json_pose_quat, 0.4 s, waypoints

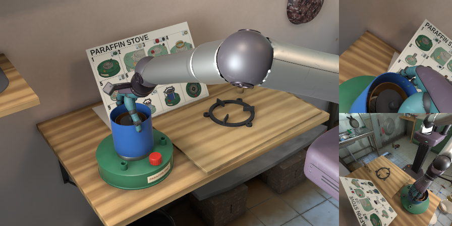R 627 362 181, 5 4 -100, 100 -4 5, 96, tips 16 -22 117, 21 112 121, 4 109 124, -12 105 122, -28 104 102. Base. Camera -318 747 868, 73 -40 -56, -51 -86 -4
{"arm": {"position": [0.627, 0.362, 0.181], "rotation": [0.003, 0.721, 0.693, 0.031], "gripper": 0.096, "thumb": [0.016, -0.022, 0.117], "index": [0.021, 0.112, 0.121], "middle": [0.004, 0.109, 0.124], "ring": [-0.012, 0.105, 0.122], "little": [-0.028, 0.104, 0.102]}, "base": [0.000, 0.000, 0.000]}

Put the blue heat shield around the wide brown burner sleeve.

{"arm": {"position": [0.627, 0.362, 0.170], "thumb": [0.013, -0.020, 0.117], "index": [0.019, 0.103, 0.124], "middle": [0.005, 0.102, 0.125], "ring": [-0.011, 0.099, 0.123]}}
